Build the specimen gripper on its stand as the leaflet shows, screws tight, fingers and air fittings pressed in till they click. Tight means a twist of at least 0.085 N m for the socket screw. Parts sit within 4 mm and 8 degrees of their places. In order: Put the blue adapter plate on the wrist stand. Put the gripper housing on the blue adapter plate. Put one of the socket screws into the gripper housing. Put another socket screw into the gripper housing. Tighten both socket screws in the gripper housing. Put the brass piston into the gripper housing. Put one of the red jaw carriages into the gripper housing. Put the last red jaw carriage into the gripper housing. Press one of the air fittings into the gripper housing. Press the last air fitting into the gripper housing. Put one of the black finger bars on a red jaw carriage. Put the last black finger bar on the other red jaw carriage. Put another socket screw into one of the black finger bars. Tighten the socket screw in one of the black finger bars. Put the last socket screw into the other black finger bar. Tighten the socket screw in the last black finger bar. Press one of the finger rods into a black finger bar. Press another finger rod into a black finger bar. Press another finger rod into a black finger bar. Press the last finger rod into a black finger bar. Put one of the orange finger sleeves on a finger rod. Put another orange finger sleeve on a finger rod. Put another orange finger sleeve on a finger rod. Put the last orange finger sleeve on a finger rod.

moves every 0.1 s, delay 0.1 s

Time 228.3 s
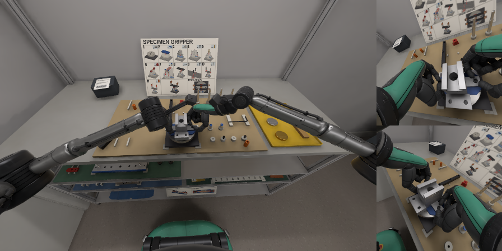C548 R504595332463589473439499580004t517533606i518561608m507544574r490540566l479539560e606558276 L481596331518598508544499410000t518464606i519444608m507457570r490459562l478460556e407569273 E497540

Lt501491496i501510494
hold
Lt501489495i501511493m500500499r500499499
hold
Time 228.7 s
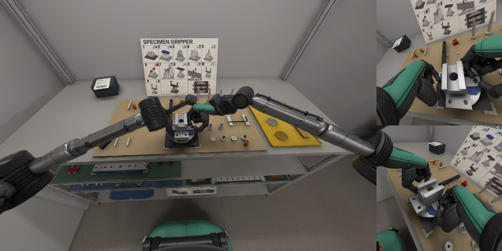C548 R504595332463589473439499580004t517533606i518561608m507544574r490540566l479539560e605558276 L481596331519598508544500410000t517464606i519444608m507457569r490459561l479460555e407569273 E497540

Lt502488494i503512492m500500499l500500499
hold
Lt502487493i503514491m500500499r499500499
hold
Rt501500501
Lt502485492i503515490m500499499r500500499
hold
Lt502484491i503516489m500500499l500499499
hold
Rt499500500 Lt503483490i504517487m500500499r500499499
hold
Lt503482490i504518487
hold
Lt503481489i504519486m500500499r500500499l500500499
hold
Lt504480488i505520485r500500499
Lt503480487i504521484m500500499
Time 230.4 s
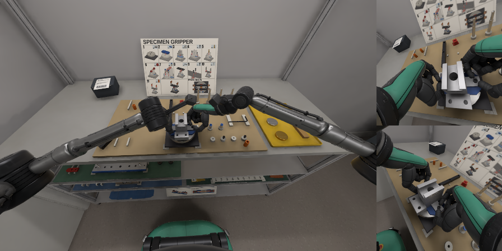C548 R504595332463589473439499580004t518533607i518561608m507544574r490540566l479539560e605558276 L481596331519598509544500410000t517463606i519444609m507456565r490458558l478459552e407569273 E497540

Rt499499500
Lt504479486i505522483r500499499l501500499
hold
Lt504478485i505522481m500499499
hold
Lt504477484i506523480r500500499l500499500
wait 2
L500501501500513500500
Rt500499500 L500501501500526500500
L500501502500531500500e476487487
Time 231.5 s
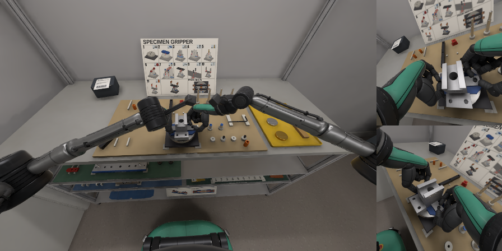C548 R504594332463589473439499580004t517533606i518561608m507544574r490540566l479539560e605558276 L481596332519598507537500407000t518463606i519445608m507455563r490457556l478458551e405569272 E497540

Rt501500500 L501502502500531500500
L501502501500531500500
L502502501500531500500
L503502501500532500500
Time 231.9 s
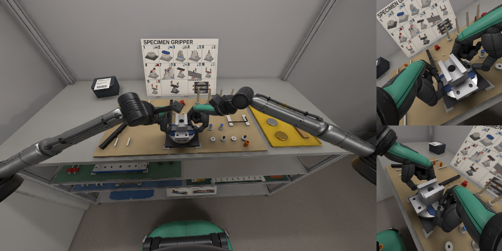C548 R504595332463589473439499580005t518533606i518561608m507544574r490540566l479539560e606558276 L481596332520598498493500400000t520464607i519445608m507455563r490457556l478458551e396564267 E497540

L503502500500530500500
L503501499501519500500
Rt499501500
hold
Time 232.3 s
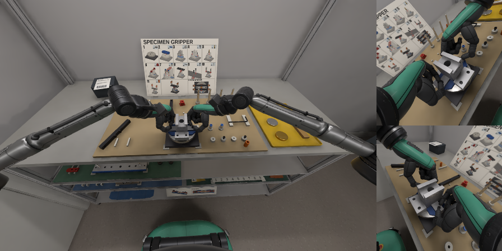C548 R504595332463589473439499580005t518533606i518561608m507544574r490540566l479539560e606558275 L481596333518598491455500410000t521463607i519445608m507455563r490457556l478458551e393561266 E497540

hold
L504502498499500500500
hold
Rt500500501
hold
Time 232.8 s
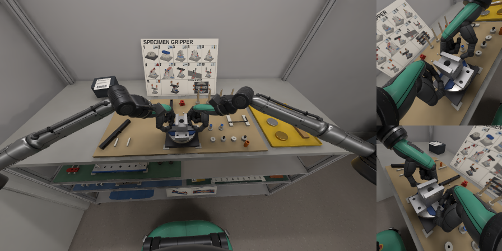C548 R505595332463589473439499580003t517534607i518561608m507544574r490540566l479539560e606558276 L481596333518598491455500411000t521463607i519445608m507455563r490457556l478458551e393561266 E497540

Lt499476483i505522481m500500499l500500499
Rt500499500
L504502497
hold
hold
L504502498
L505502497
hold
Rt500499501
hold
hold
hold
L505502497
hold
hold
hold
Rt500499500 L505502497
L506502497
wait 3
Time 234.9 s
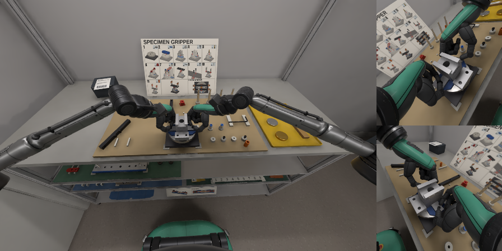C548 R505595332463589473439499580005t518533606i518561608m507544574r490540566l479539560e606558276 L482596332518598491455500411000t518463607i519445608m507455562r490457556l478458551e394561266 E497540

hold
L506503496
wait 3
L504503497
Rt500500501 L502503498t501482488i504518487
L501502498t500493496i501507496
L500502497t500501500i500499500
Rt499500500 Lt500502500
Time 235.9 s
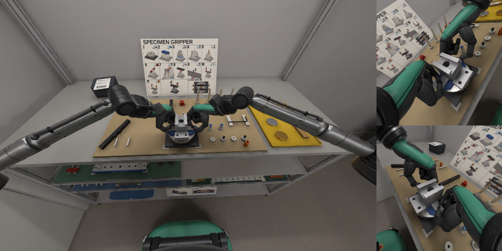C548 R504595332463589473439499580004t518533607i518561608m507544574r490540566l479539560e605558276 L482596332519598491455500411000t518463607i519445608m507455562r490457556l478458551e393561266 E497540

Rt500500499 L500501498t500503500i500498500
L499498499500495500500t500504500i500498500
L499493499500490500500t500504500i499496500
L500489499500483502500t500502500m500500501r500500501l500500501
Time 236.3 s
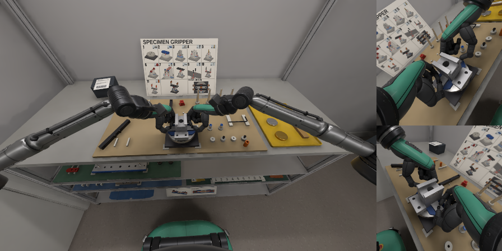C548 R504595332463589473439499580004t518533606i518561608m507544574r490540566l479539560e605558276 L481595332519598491459500409003t518466606i519442608m507455562r490457556l478458551e393561265 E497540

L501486499501478503500m500501505r500501502l500502504e507497511
Rt500500501 L502486499501476504500m500502507r500502506l501503504
L502487499501477504500t500499500m500502508r500501504l501501503
L502489500501482503500m499500506l500500502
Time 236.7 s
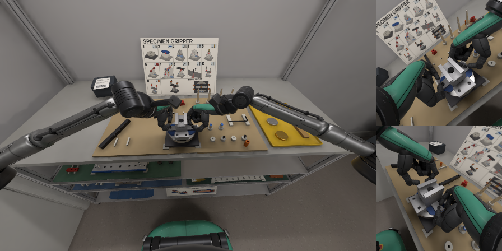C548 R504594332463589473439499580004t518533606i518561608m507544574r490540566l479539560e605558275 L482590331516599498490500401005t517468606i518439608m507457568r490459560l478461554e396560269 E497540

L501493500500488503500m499500504r500500502l500500502
L500496500500494502500
Lm500500502r500500502l500500502
Lr500500502
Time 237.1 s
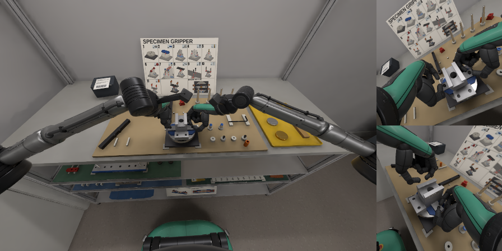C548 R504594332463589473439499580004t518533607i518561608m507544574r490540566l479539560e605558275 L482587331514599501505500400004t518467606i518439608m506457573r490459563l478461556e400560273 E497540

Rt499500500 Ll500500502
Lr500500502
Lt500503505i499496506l501500501
Lt500515514i497483515r500501501l501500501
Lt499531518i496467516r500501501
Rt500499500 Lt500535512i499466508
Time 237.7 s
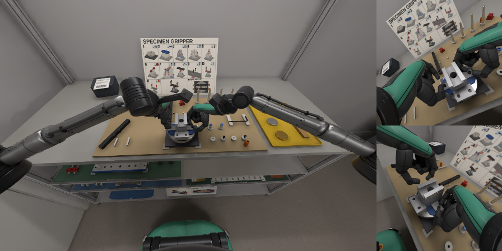C548 R504594332463589473439499580004t518533606i518561608m507544574r490540566l479539560e605558276 L482587331513599501505500400013t518472613i516432617m506457574r490459565l479460559e400560273 E497540

Lt499529502i501475499
Lt498516498
hold
Rt499499500 Li500499500
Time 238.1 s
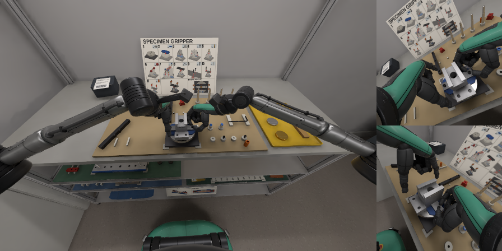C548 R504594332463589473439499580004t518533606i518561608m507544574r490540566l479539560e605558275 L482587331513599501505500400069t516509624i515395624m506457574r490460566l479461559e400560273 E497540

hold
Lt500498501i500503501
Lt500491501i500510502
Li500506501
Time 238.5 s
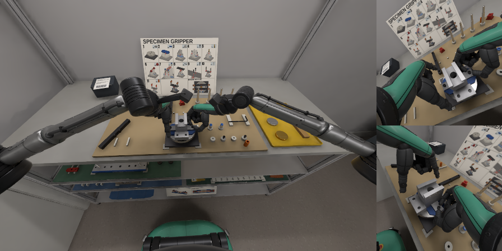C548 R504594332463589473439499580005t517533606i518561608m507544574r490540566l479539560e605558275 L482587331513599501505500400071t515512623i515395624m506457574r490460566l479461559e400560273 E497540

Lt500494501i500507501
Li500506500
Rt500500501
Li500505500
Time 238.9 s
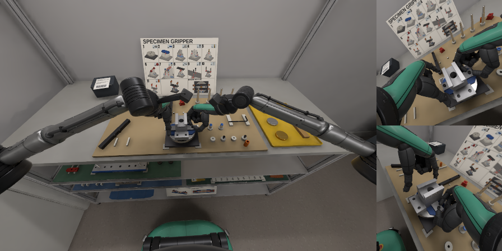C548 R504594332463589473439499580005t517533606i518561608m507544574r490540566l479539560e605558275 L482587331513599501505500400057t515503625i515405626m506457574r490460566l479461559e400560273 E497540

Lt500500499i500505500
Lt500497499i500505500
Rt501500500 Li500505500
Lt500496500i500505500
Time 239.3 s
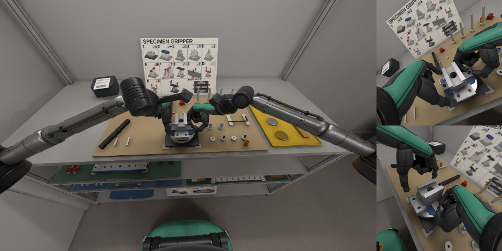C548 R504594332463589473439499580004t517533607i518561608m507544574r490540566l479539560e605558276 L482587331513599501505500400053t515502625i515412625m506457574r490460566l479461559e400560273 E497540

Lt500494500i500505500
Lt500494500i500505500
Lt500495500i500505500
Lt500495500i500505500
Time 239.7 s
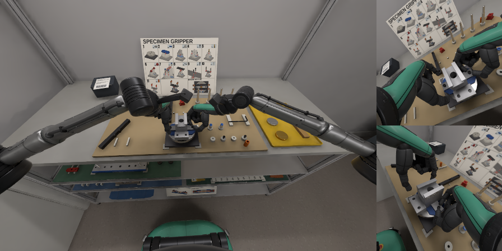C548 R504594332463589473439499580004t518533606i518561608m507544574r490540566l479539560e605558275 L482587331513599501505500400043t515496624i515418625m506457574r490460566l479461559e400560273 E497540

Lt500495500i500505500
Lt500495500i500505500
Rt499500500 Lt500495500i500505500
Lt500496500i500505500
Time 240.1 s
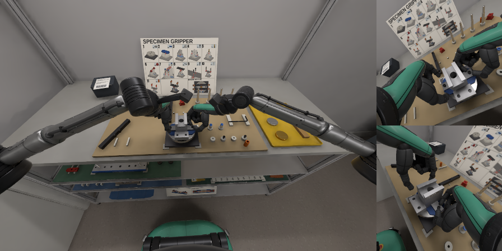C548 R504594332463589473439499580004t518533606i518561608m507544574r490540566l479539560e606558275 L482587331513599501505500400034t515490624i515425625m506457574r490460566l479461559e400560273 E497540

Lt500495500i500505500
Lt500495500i500505500
Lt500495500i500505500
Lt500495500i500505500
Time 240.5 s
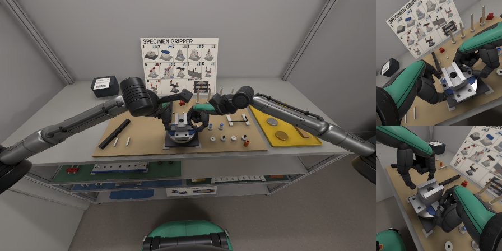C548 R504594332463589473439499580004t517533606i518561608m507544574r490540566l479539560e605558276 L482587331513599501505500400026t515484624i516431626m506457574r490460566l479461559e400560273 E497540

Lt500495500i500505500
Lt500495500i500505500
Lt500495500i500505500
Lt500495500i500506500
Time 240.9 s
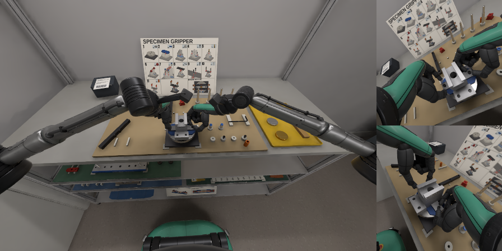C548 R504594332463589473439499580004t517533606i518561608m507544574r490540566l479539560e605558275 L482587331513599501505500400017t515478624i516437626m506457574r490460566l479461559e400560273 E497540

Lt499495500i500506500
Lt499495500i500506500
Lt500495500i501506500
Lt500495500i501506499
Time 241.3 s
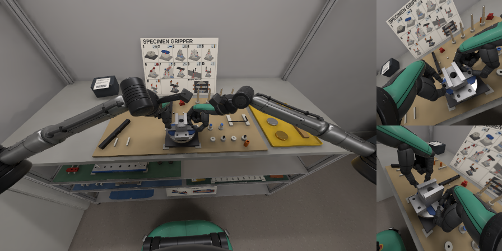C548 R504594332463589473439499580004t517533606i518561608m507544574r490540566l479539560e605558275 L482587331513599501505500400007t515472624i516443626m506457574r490460566l479461559e400560273 E497540

Lt500495500
Rt500500499 Lt500495500
Lt500495500
Lt500495500
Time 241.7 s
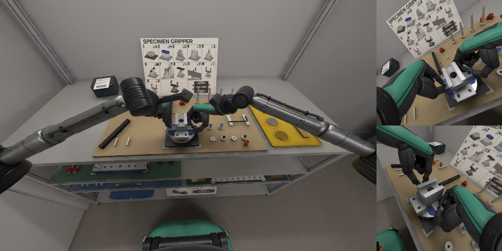C548 R504594332463589473439499580004t517533606i518561608m507544574r490540566l479539560e605558275 L482587331513599501505500400000t515466624i517449625m506457574r490460566l479461559e400560273 E497540

Rt500500501 L500500500500499500500t500495500
L500500500500498500500t500495500
L500501499500497500500
L500501499500495500500t501489496i502510497m500500499r500500499l500500499
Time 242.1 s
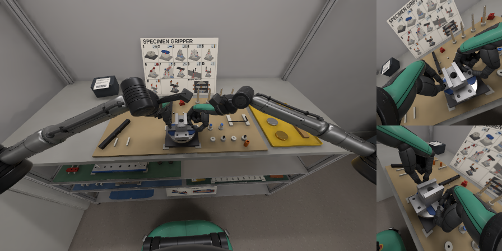C548 R504594332463589473439499580004t517533606i518561608m507544574r490540566l479539560e606558275 L482587332513599501506500400000t515461625i517449625m506457574r490460566l479461559e401561274 E497540

L500500499500494500500t501487495i502513495m500500497r500500497l500500497
L500500500500492500500t500495498i500505498l501500497
Rt500499500 L500501500500491500500m500500497r500500497
L500501500500491500500t501496499i501503499m500500497r500500497l500500498
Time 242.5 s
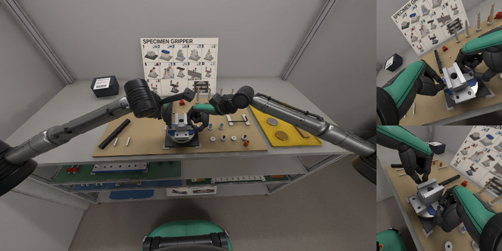C548 R504594332463589473439499580004t517533606i518561608m507544574r490540566l479539560e606558275 L482587331513599502516500401000t514460624i517450625m506457572r490460564l479460557e402561275 E497540

L500501499500491500500m500500497
L500501499500491500500r500499498l500499499
L500501500500491500500
L500501500499492500500
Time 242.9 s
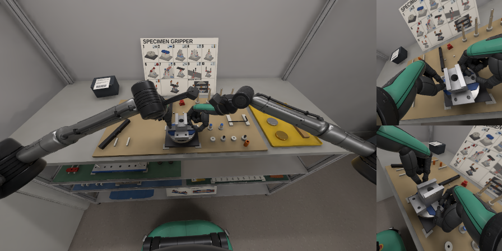C548 R504594332463589473439499580004t518533606i518561608m507544574r490540566l479539560e605558275 L482588331513599504529500404000t515460624i517449625m506457569r491460561l479460555e405563276 E497540

L500501499499493500500e506498504
L501500500500494500500
L500500500501495500500
L500500500500497500500t500497498
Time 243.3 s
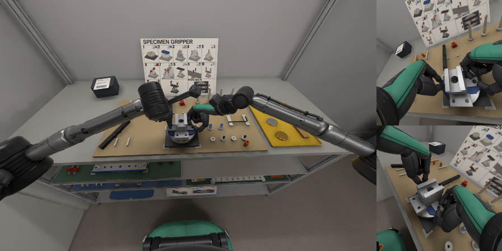C548 R504595332463589473439499580005t517533606i518561608m507544574r490540566l479539560e605558276 L482589331513599505539499408000t515460624i517449625m506457568r491459560l479460555e408563278 E497540

hold
L500500500500499500500
hold
Rt500501501
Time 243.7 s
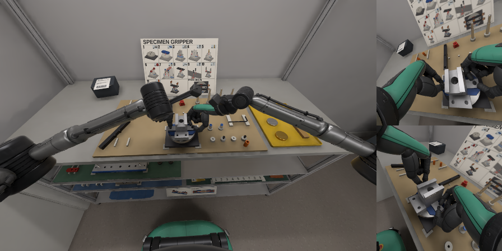C548 R504595332463589473439499580005t518533606i518561608m507544574r490540566l479539560e605558276 L482589332513599505542500409000t515460624i517449625m506457568r491459560l479460555e409563278 E497540

hold
hold
L501499494499505502500
L503498488499510505500
Rt500499500 L504497482498516507500
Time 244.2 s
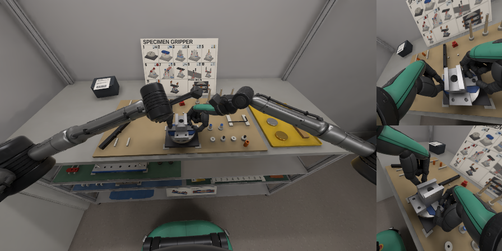C548 R504595332463589473439499580004t518534607i518561608m507544574r490540566l479539560e605558276 L482589330511599504538500407000t515461624i517449625m506457568r491459560l479460555e408563278 E497540

L504497479498519508500
Rt499499500 L503497481498516507500
L502498487498511505500
L501499493499506502500
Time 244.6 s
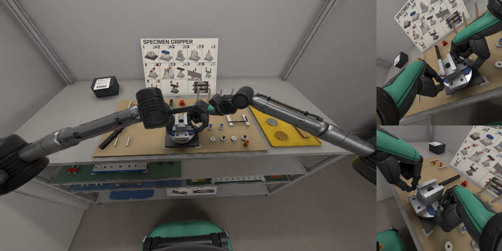C548 R504595332463589473439499580004t518533606i518561608m507544574r490540566l479539560e605558276 L483588322501600500515500401000t515461624i517449625m506457568r491459560l479460555e406561278 E497540

hold
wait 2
Lt501498499i500499500
Lt500509502i500486503m500501511r499500501
Lt500527504i499465503m499494534r499500502l500500501
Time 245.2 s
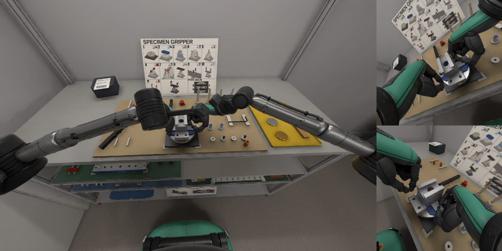C548 R504595332463589473439499580004t517533606i518561608m507544574r490540566l479539560e605558276 L484588321500600500512500401000t515461624i517449625m506457568r491459560l479460555e406561277 E497540

Rt500499500 Lt500541502i503455500m499459553r500500502l500501502
Lt501540497i505462496m501444543r500500502l501502503
Lt500528495i504482497m501448520r500500502l500502503
Li503491497r500500502l500500502
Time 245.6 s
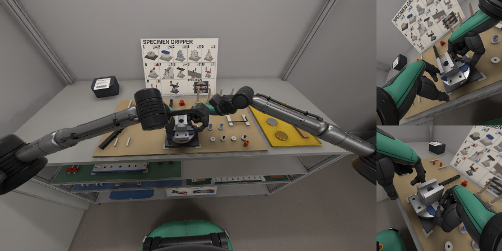C548 R504595332463589473439499580004t517533606i518561608m507544574r490540566l479539560e605558276 L483588321500600500512500401071t515499626i520403627m506423623r490459563l479461557e406561277 E497540

Li503495498m500488499r500500502
Lt500501500r500500502l500500501
hold
Lt501494502i500510502m500505500
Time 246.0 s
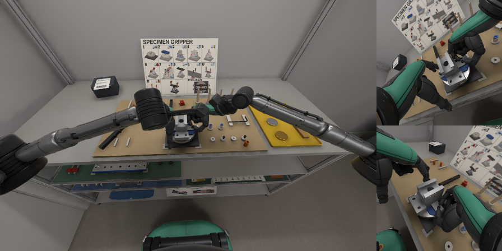C548 R504595332463589473439499580005t518533606i518561608m507544574r490540566l479539560e605558276 L483588321500600500512500401096t514513623i524394624m506395626r490460565l478461559e406561277 E497540

L500501500t500489502i500516502m500512500
Lt500487501m500512500
Rt500500501 L500502500t500490500i500504500m500505500
L500502500t500498500i500501500m500505500
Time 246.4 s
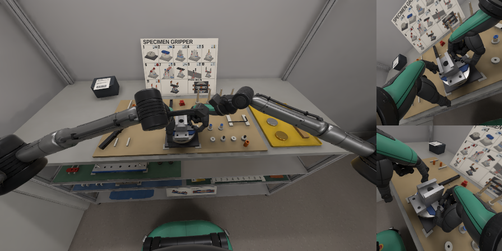C548 R504595332463589473439499580005t518533606i518561608m507544574r490540566l479539560e605558276 L484588321500600500512500401081t515502625i524408626m506405625r490460566l478461560e406561277 E497540

L500502500t500501500i500499500m500501500
L500502500t500493501i500504500m500504500r500500499l501499499
L500502499t500499500i500501500m500501500r500500501l501500500
Lt500498500m500503500r500500501
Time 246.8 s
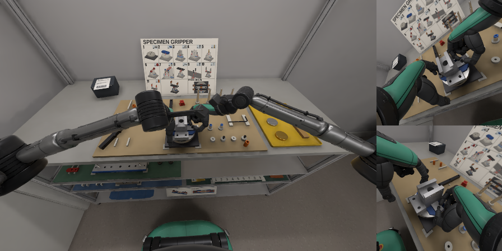C548 R504595332463589473439499580004t518533607i518561608m507544574r490540566l479539560e605558276 L484589321500600500512500401075t515498625i524409626m506408625r490460566l479461559e406562277 E497540

L500501500t501486500i499506500m500509499r500500498l500500499
Lt500502500i500499500m500501500r500501500l500499500
Lt500493500i500504500m500503500r500500499l500500499
Rt499499500 Lt500507499i500496499m500495500r500500501l500500501
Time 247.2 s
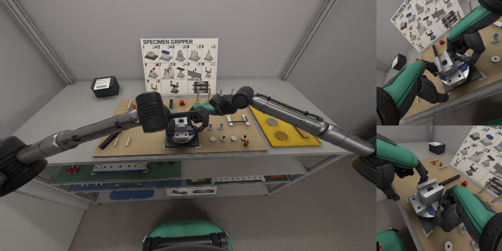C548 R504595332463589473439499580004t518533607i518561608m507544574r490540566l479539560e605558276 L484590321500600500512500401060t515490625i523413626m506415625r490460565l479461559e406562277 E497540

hold
Lt500506499i500497500
L500501501
L500503502
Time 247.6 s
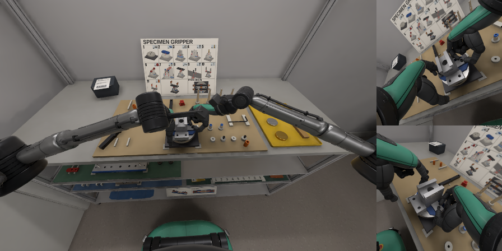C548 R504595332463589473439499580005t517533606i518561608m507544574r490540566l479539560e605558276 L484590321500600500512500401071t515496625i523410625m506410625r490460566l479461560e406562277 E497540

L500504502
L500504502
Rt500500499 L500504501
L500505500
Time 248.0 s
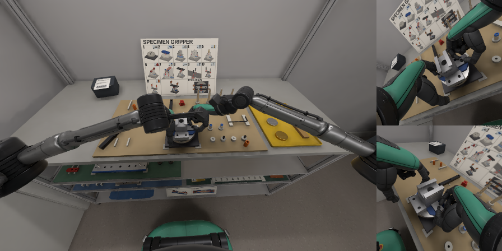C548 R504595332463589473439499580005t517533606i518561608m507544574r490540566l479539560e605558276 L484591322500600500512500401072t515497624i524410626m506410625r490460566l479461560e406562277 E497540

L500506499
Rt500500501 L500506499
L500507499m501499501
L500509499
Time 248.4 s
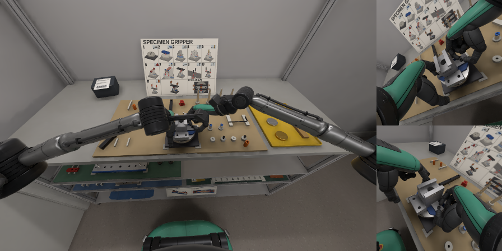C548 R504595332463589473439499580005t517533606i518561608m507544574r490540566l479539560e605558276 L484592322500600501512501401072t515497624i524409626m505410624r490460566l479461560e405563276 E497540

L500510499
L500510499497500501500m502499502
hold
L500510500
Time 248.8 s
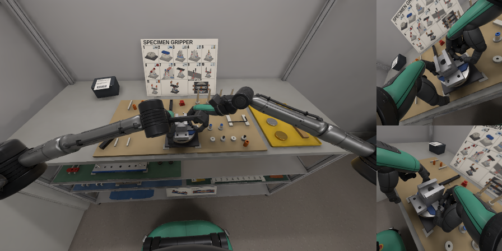C548 R504595332463589473439499580005t517533606i518561608m507544574r490540566l479539560e605558276 L484593322500600503512503401072t515497624i524409625m506410624r490460566l479461560e405563277 E497540

hold
L500508499m502498502
L500502499i498500499e499497502
L500496499
L500492498i498501500
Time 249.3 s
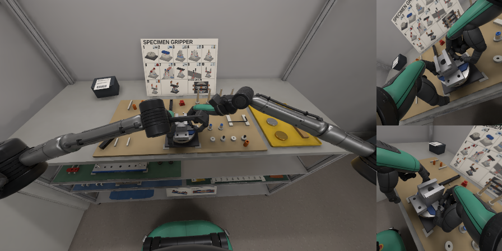C548 R504594332463589473439499580005t517533606i518561608m507544574r490540566l479539560e605558276 L483592322499600502512502401073t515497624i524409625m506410625r490460566l479461560e406562277 E497540

L501490496
L501493497i501500501
Lm499501499
L500499500i501500500
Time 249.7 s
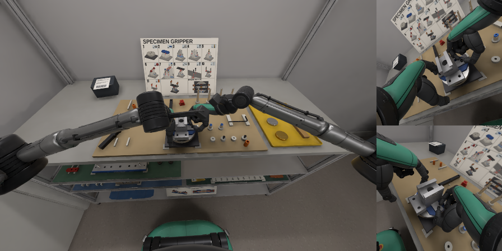C548 R504594332463589473439499580004t517533606i518561608m507544574r490540566l479539560e605558276 L484589320499600500512500401073t515497624i523410625m508408626r490460566l479461560e406561278 E497540

Lm499501499
L500500500
L500502500
L500505500
L500506500
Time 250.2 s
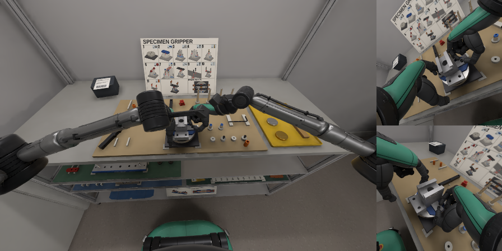C548 R504594332463589473439499580004t517533606i518561608m507544574r490540566l479539560e605558276 L484589321499600499512500401072t515497624i524410625m507410625r490460566l479461560e406561278 E497540

L500505500500500499500
L500505500
L500507500
L500509499
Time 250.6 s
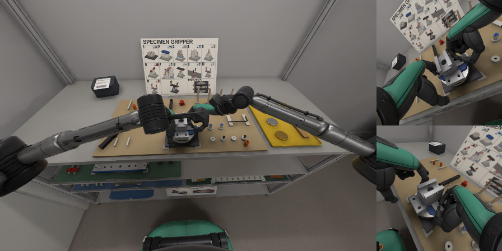C548 R504594332463589473439499580004t517533606i518561608m507544574r490540566l479539560e605558276 L484591321500600500512500401072t515497624i524410625m506410624r490460566l479461560e406562277 E497540

L500510499
L500512499m500499502
L500513499m500499503
L500515499m500498504
